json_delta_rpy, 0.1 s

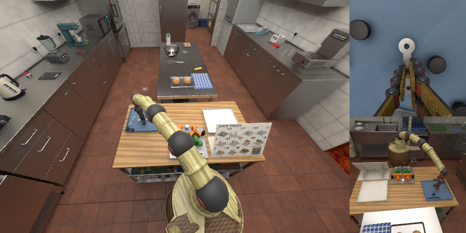R 844 150 852, 0 0 -100, -96 28 -1, 6. Base. Camera 52 162 1791, 57 -26 -78, -42 -91 1

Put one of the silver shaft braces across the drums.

{"arm": {"position": {"x": 0.3, "y": 0.2, "z": 2.8}, "grip": 0.00}}
